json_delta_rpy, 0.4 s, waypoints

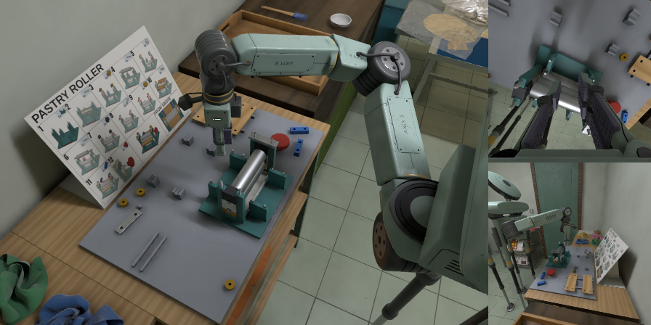R 668 -72 188, 0 0 -100, 42 -91 0, 26. Camera 345 428 845, 30 -56 -77, -88 -47 0

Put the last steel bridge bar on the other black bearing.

{"arm": {"position": {"x": 76.1, "y": 101.3, "z": -54.5}, "rotation": {"roll": -0.1, "pitch": -0.3, "yaw": 27.7}}}
